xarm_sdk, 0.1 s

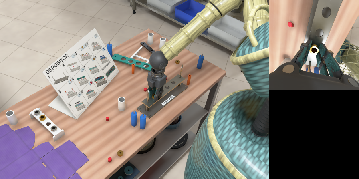R 573 -251 85, 0 0 -100, -100 4 0, 26. Base. Camera 20 527 1106, 46 -52 -72, -73 -68 2
arm.set_servo_cartesian([573.1, -251.3, 85.3, -179.7, 0.0, -92.2])
arm.set_gripper_position(201)
base.move(0.0, 0.0, 0.0)

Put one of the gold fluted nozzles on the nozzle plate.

arm.set_servo_cartesian([572.2, -250.9, 84.8, -179.7, 0.1, -92.1])
arm.set_gripper_position(0)
